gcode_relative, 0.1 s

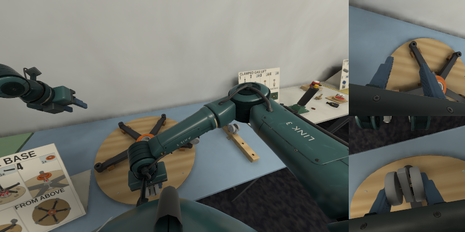R 276 72 110, 1 0 -100, -25 97 0, 47. L 512 379 307, 61 0 -79, 19 -97 15, 48. Base. Camera 114 -3 582, 77 -3 -64, -4 -100 0

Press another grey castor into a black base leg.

T1 G91 G1 X0.0 Y0.0 Z0.0 A0.0 B0.0 C0.0 S36.7
